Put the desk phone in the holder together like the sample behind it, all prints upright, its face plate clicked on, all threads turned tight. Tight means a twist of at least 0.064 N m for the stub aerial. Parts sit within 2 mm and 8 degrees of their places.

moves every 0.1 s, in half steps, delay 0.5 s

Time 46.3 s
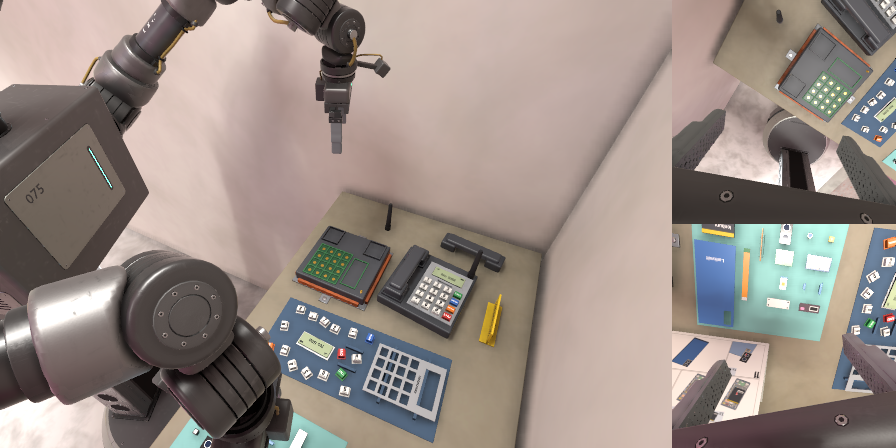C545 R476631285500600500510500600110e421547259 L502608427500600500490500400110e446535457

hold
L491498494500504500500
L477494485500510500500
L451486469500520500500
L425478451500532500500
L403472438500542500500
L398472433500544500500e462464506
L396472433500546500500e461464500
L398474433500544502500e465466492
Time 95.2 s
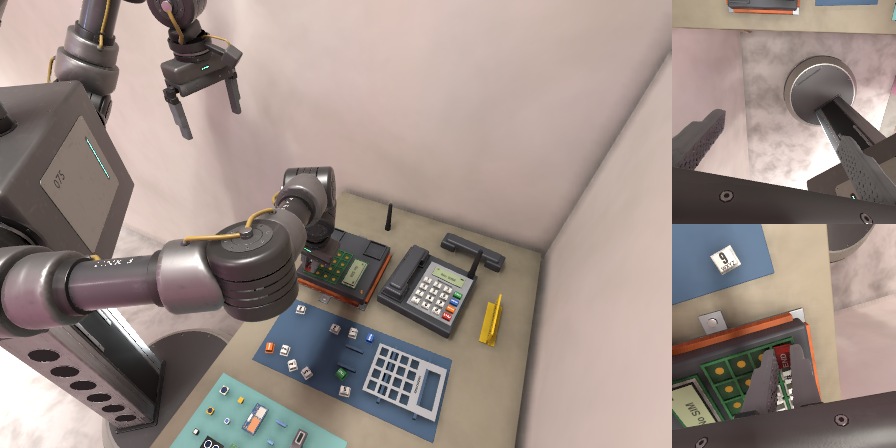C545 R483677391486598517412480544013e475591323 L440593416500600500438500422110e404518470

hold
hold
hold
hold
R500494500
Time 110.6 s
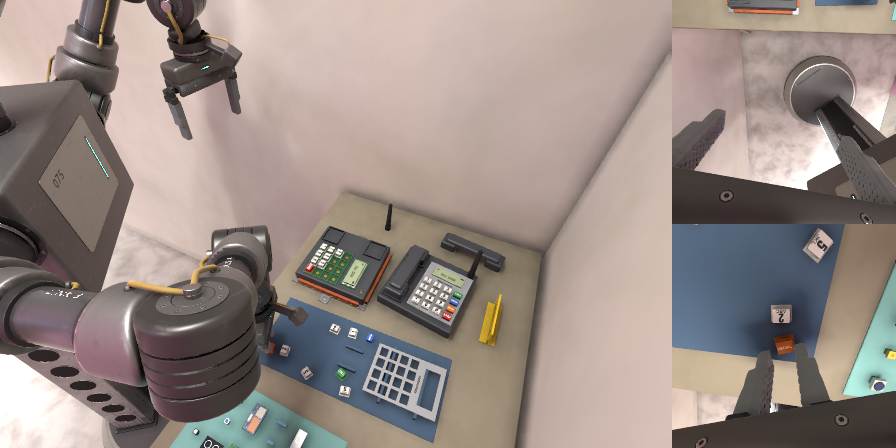C545 R463681344500600501494501400022e469579293 L440593416500600500438500422110e404517470

R498530500
R500520500
R500510500
R500504500500500498492
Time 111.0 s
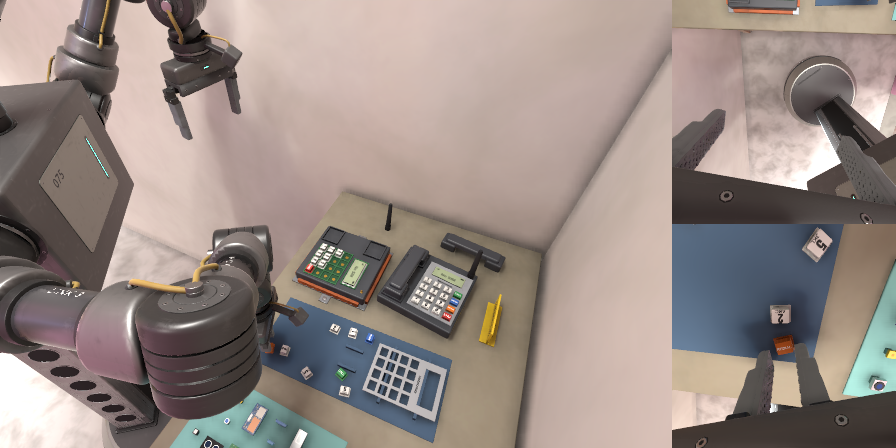C545 R463681344500600500493500400022e469579293 L440593416500600500438500422110e404517470

hold
R500500500500500500500
hold
R500496500
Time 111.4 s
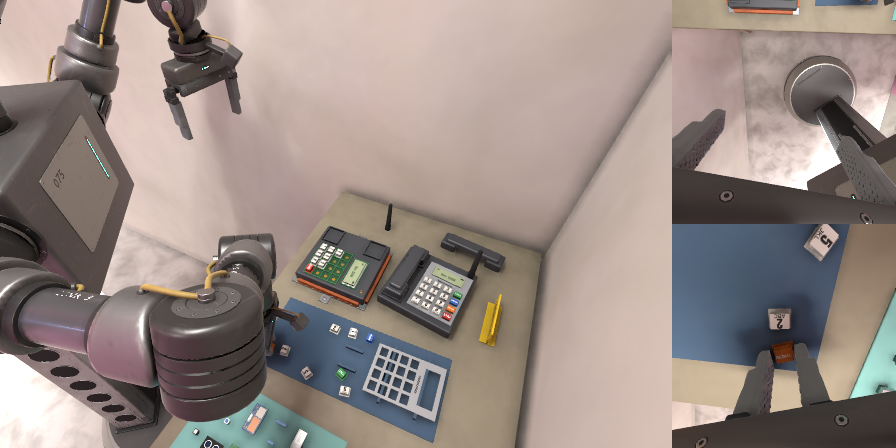C545 R463686344500600500493500400022e470583294 L440593416500600500438500422110e404517470

R500486500
R500472502
R507456516502504500500
R517444534504508501500
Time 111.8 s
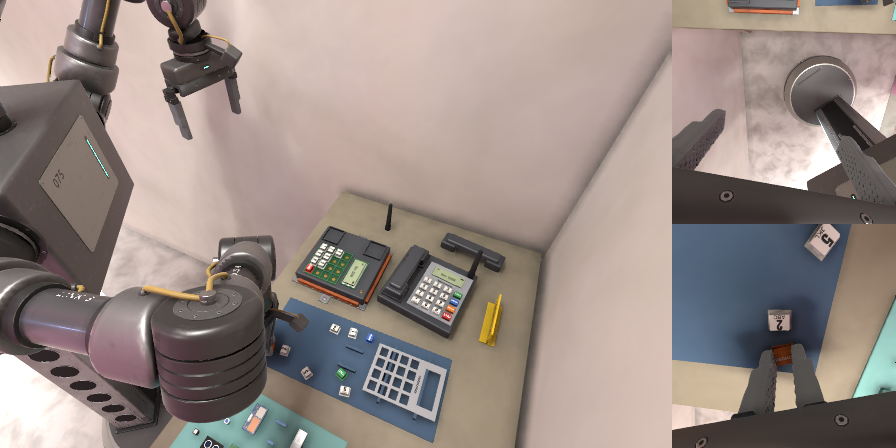C545 R463686344500600500493500400016e470583294 L440593416500600500438500422110e404517470

R538446570510518502500
R556458602513526505500e509478553
R569478625515532505500e516494569
R572492630516534503500
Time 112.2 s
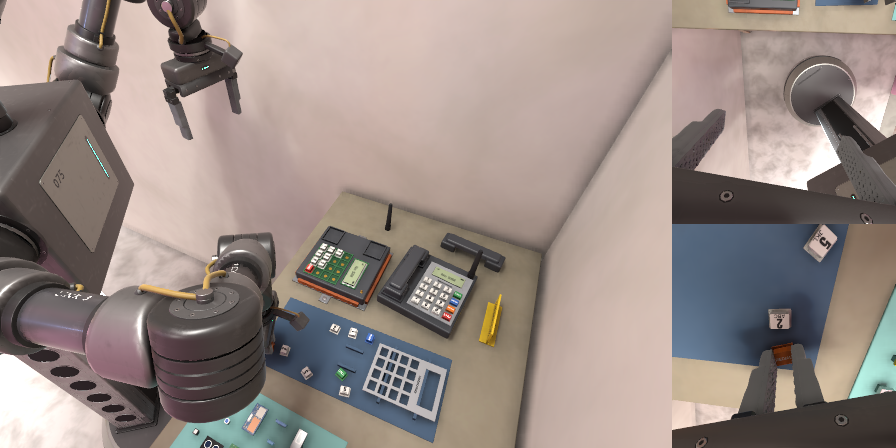C545 R463684344500600500493500400016e470581293 L440593416500600500438500422110e404517470

R571500628518534502500
R568500621518532500500
R552502591515524499500
R534506559509516498500
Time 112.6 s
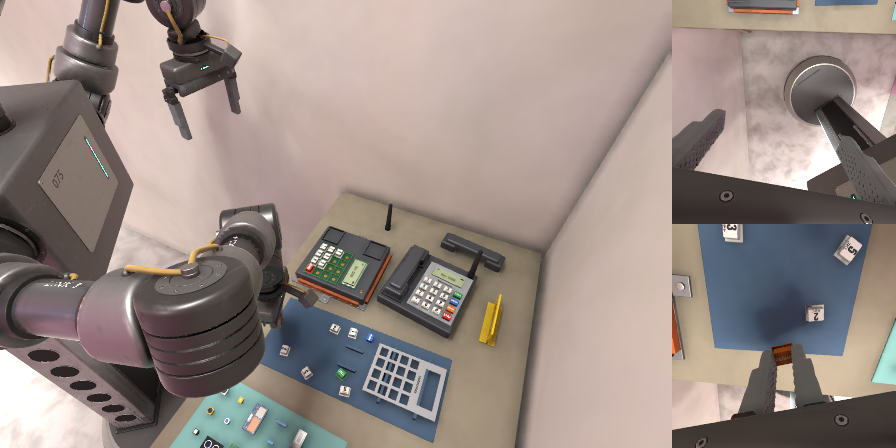C545 R469674356499600506482505402016e470575299 L439593415500600500438500422110e404517470

R516512528504508499500
R506516510
hold
hold
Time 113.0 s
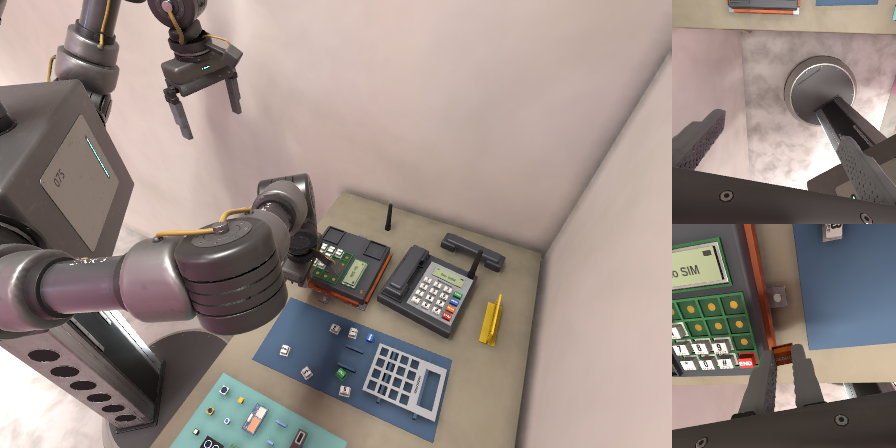C545 R483673381499599517461515409016e473579314 L440593416500600500438500422110e404517470

hold
hold
R498504500
R498508500
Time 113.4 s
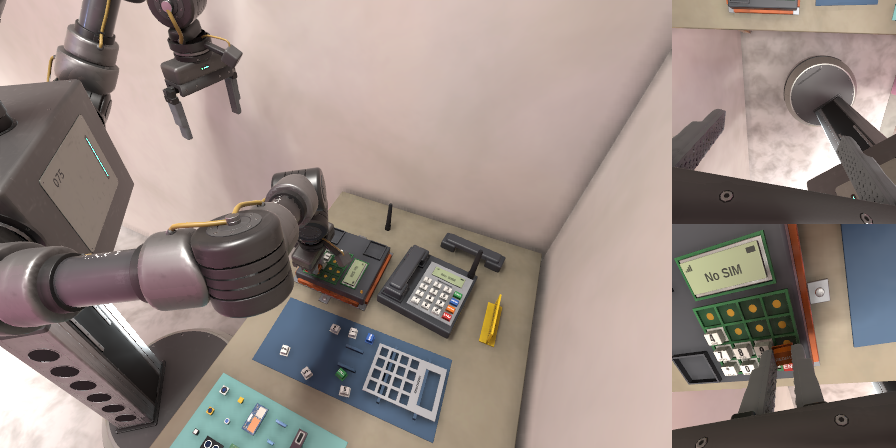C545 R488675389500598521455519413016e474582319 L440593416500600500438500422110e404517470

R500510498
R500508498
R500506498
R500504498
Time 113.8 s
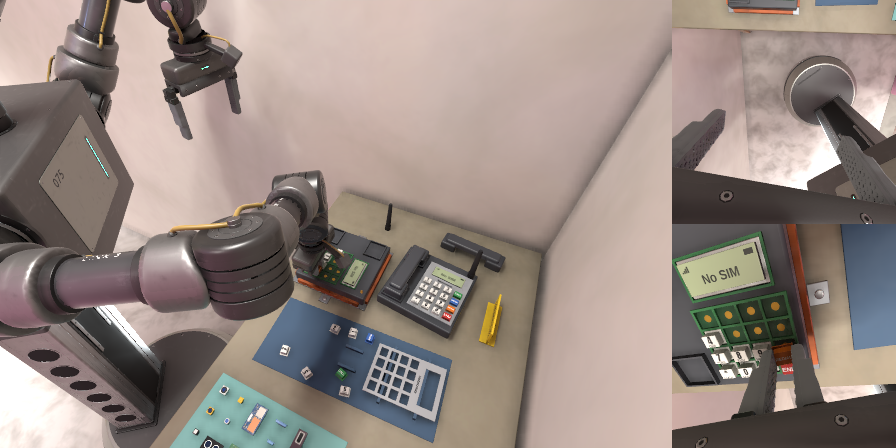C545 R488675389501598521455519413016e474583319 L440593416500600500438500422110e404517470

hold
R500502498500500500506
hold
hold
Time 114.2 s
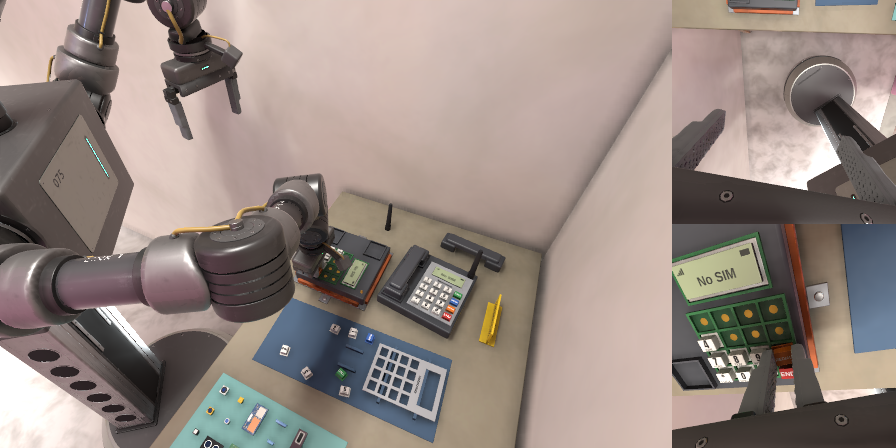C545 R488677388501598521455519413016e474584319 L440593416500600500438500422110e404517470

hold
hold
hold
hold
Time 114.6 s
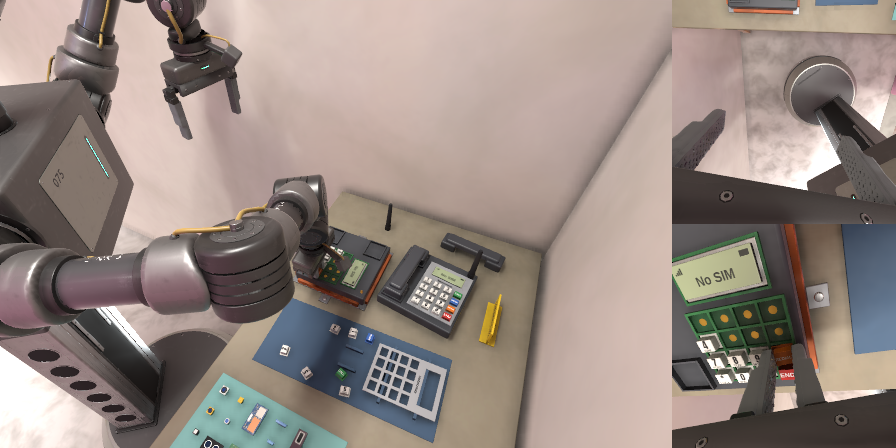C545 R488677388501598521455519413022e474584319 L440593416500600500438500422110e404517470

R500492500
R500486500
R501482496
R505486487498498500500
R524490456492494500500e497480487
R546496420486490499500e495476476
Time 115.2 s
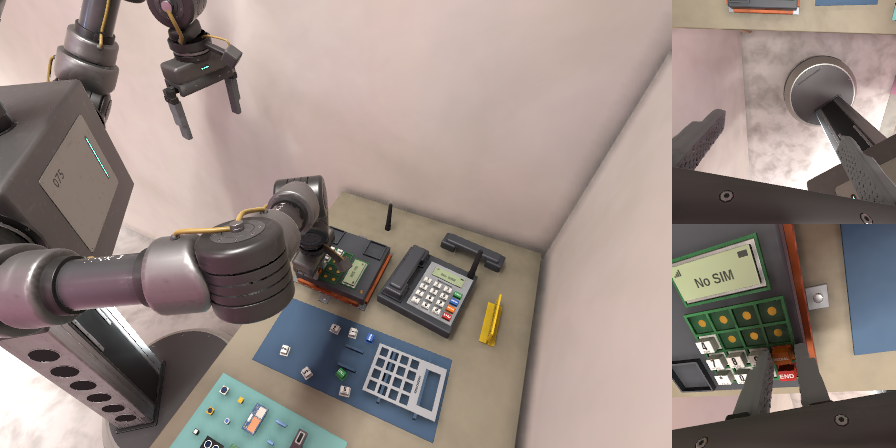C545 R488677388501598521455519413022e474584319 L440593416500600500438500422110e404517470

R563500389482486500500e494476470
R570504374480482500500
R570516376480482500500
R562530391482484498500
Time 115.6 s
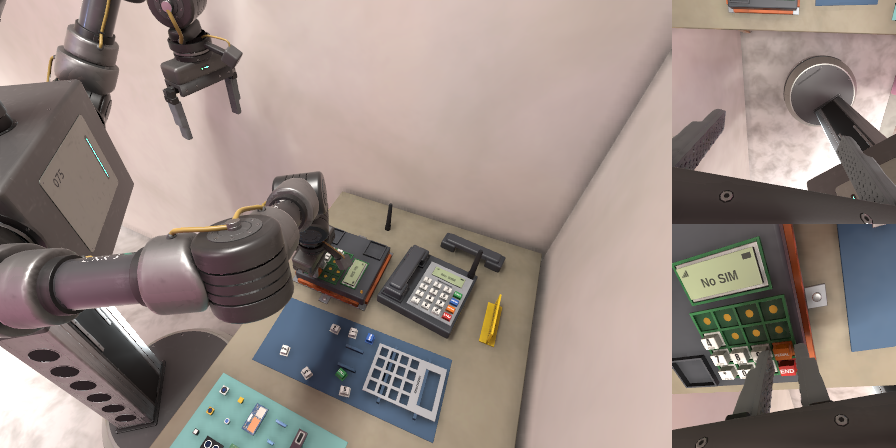C545 R488675387501598521455519413022e474582318 L440593416500600500438500422110e404517470

R542534427486490497500
R523528462492494498500
R506516489
hold
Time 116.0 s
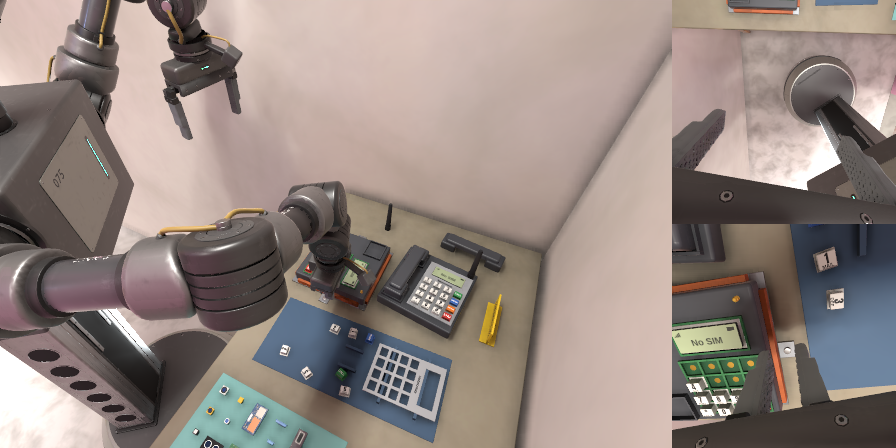C545 R499675368499600510463509407022e473578313 L440593416500600500438500422110e404517470

hold
hold
hold
hold
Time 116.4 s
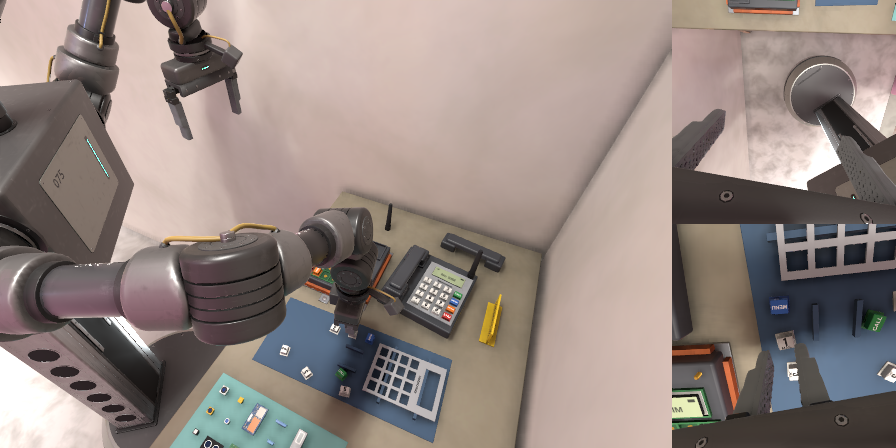C545 R508680353500600501471501404022e473581310 L440593416500600500438500422110e404517470

R500512500
R500524500
R500528500
R500522500
hold
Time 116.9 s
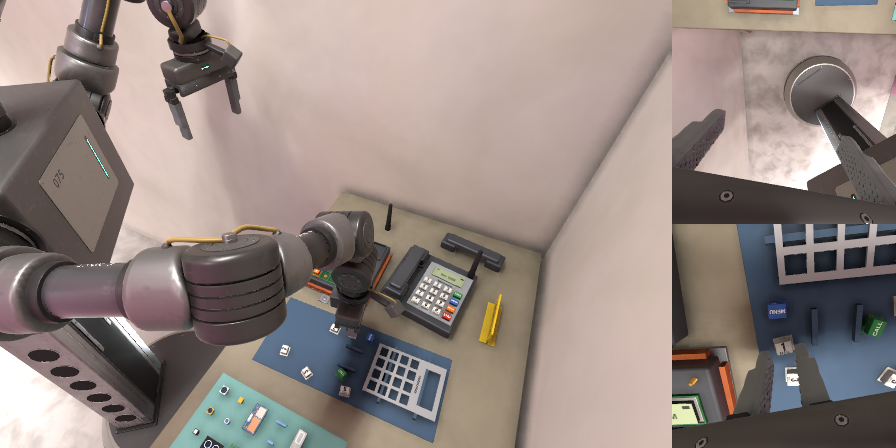C545 R508681352500600500471500404022e473581311 L440593416500600500438500422110e404517470

R500504500500500500492
hold
hold
hold
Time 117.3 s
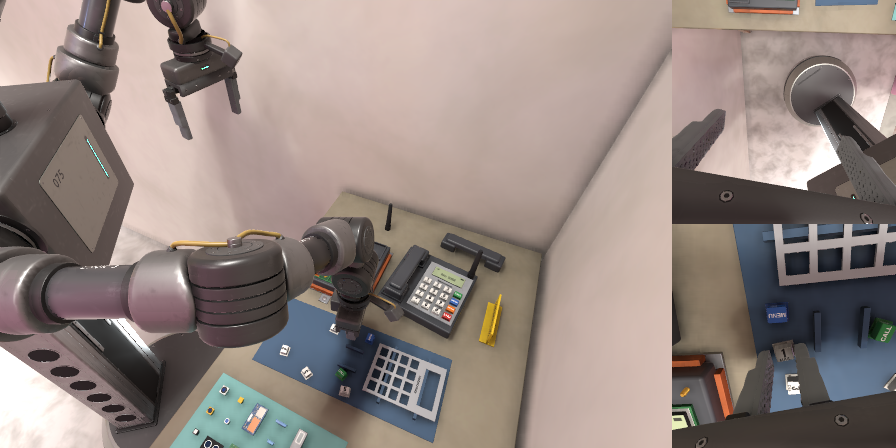C545 R508685352500600500471500404022e474584311 L440593416500600500438500422110e404517470

R500498500
R500486500
R500472502
R499454516502502500500
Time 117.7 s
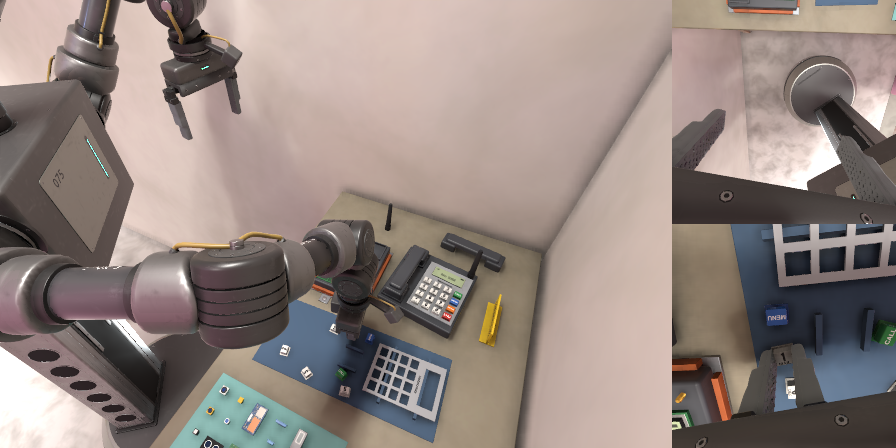C545 R508686352500600500471500404016e474585311 L440593416500600500438500422110e404517470

R496444536504504501500
R496446577508508500500
R494458611512512501500
R493478636516514501500
R494492642518514502500
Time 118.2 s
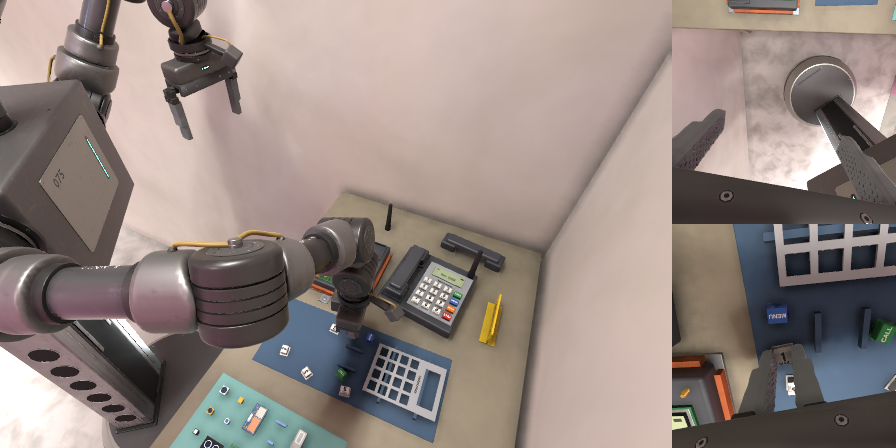C545 R508684352500600500471500404016e473583311 L440593416500600500438500422110e404517470

R494500640518514500500
R494500630518514500500
R495502597515510499500
R497504563508506500500
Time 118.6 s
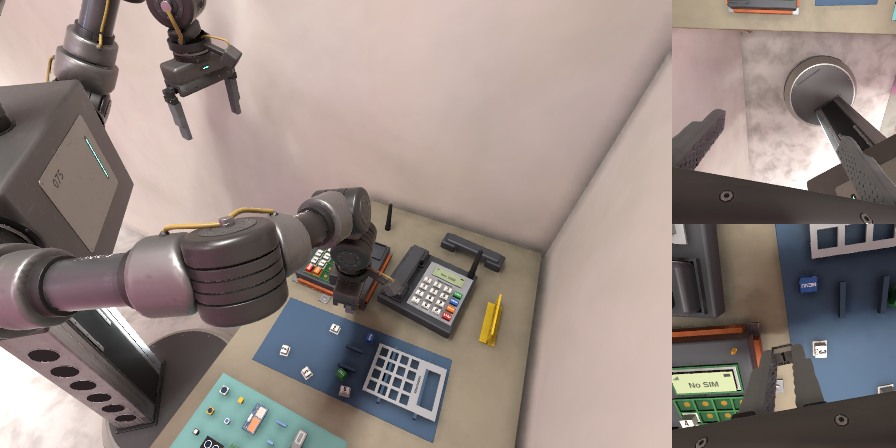C545 R508675362500600504468504405016e473579317 L440593415500600500438500422110e404517470

R498510530
R500514510502502500500
hold
hold
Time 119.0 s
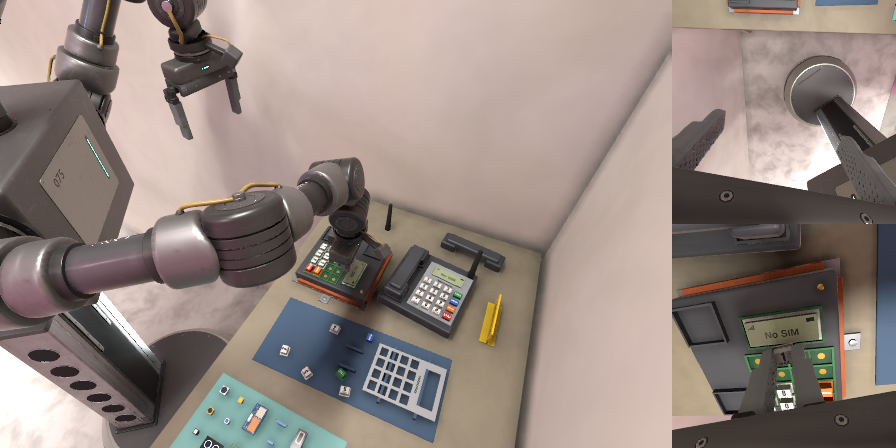C545 R506673392500599517457516411016e473584332 L440593416500600500438500422110e404517470

hold
R498500500
hold
R500502500
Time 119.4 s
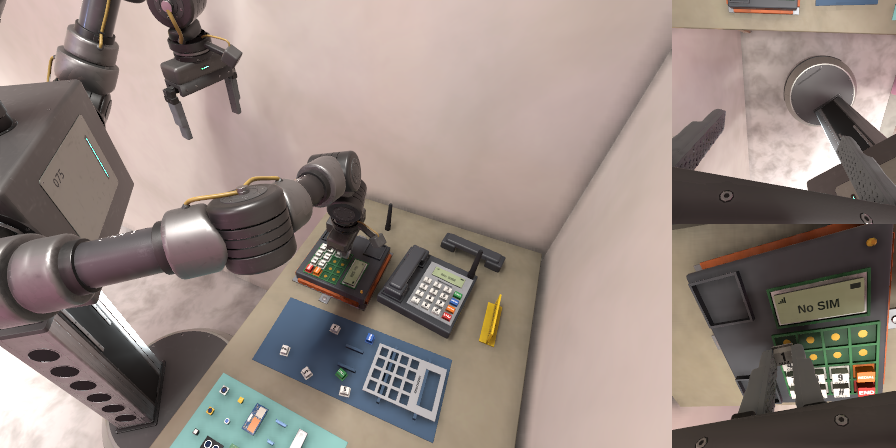C545 R506675401501598521455519413016e473587337 L440593416500600500438500422110e404517470

R500506498
R500510498
R498508498
R500506498
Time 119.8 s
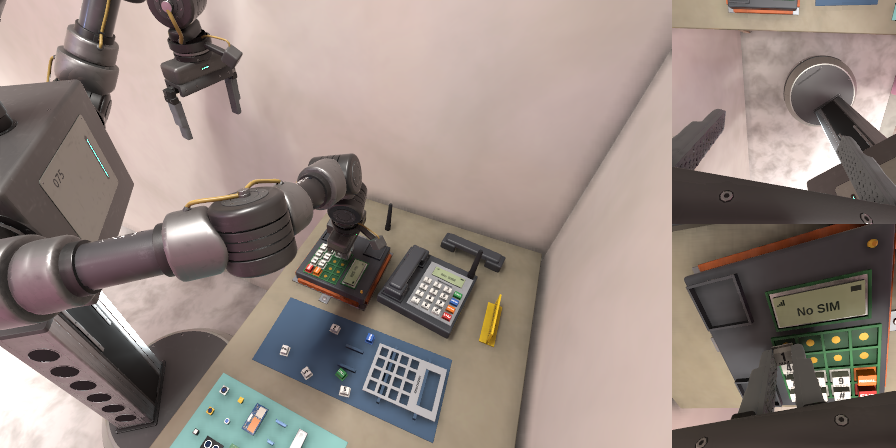C545 R506675400501598521454519413016e473587337 L440593416500600500438500422110e404517470

R500504498
hold
hold
R500498498500500498506
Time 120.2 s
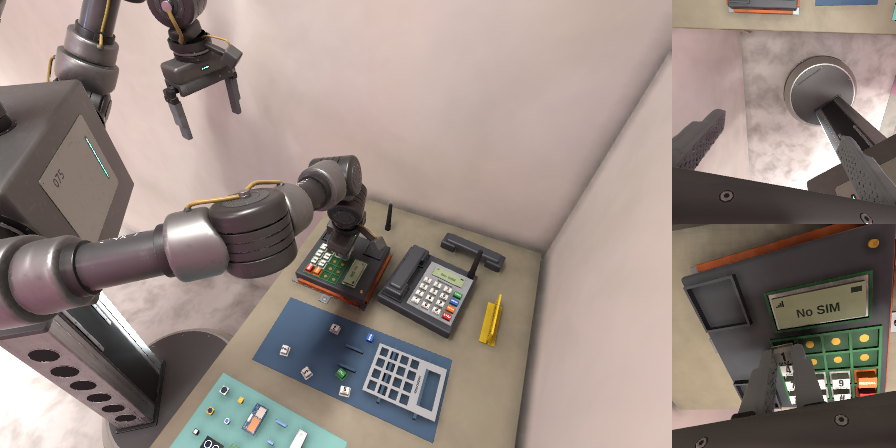C545 R506676400501598521454519413016e473588337 L440593416500600500438500422110e404517470

hold
hold
hold
hold
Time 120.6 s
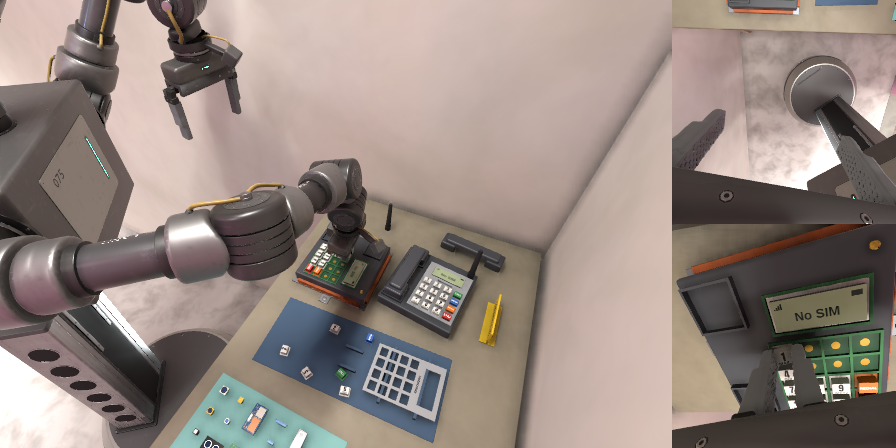C545 R506678400501598521455519413016e473589336 L440593416500600500438500422110e404517470

hold
R500494500
R498486500
R497482495
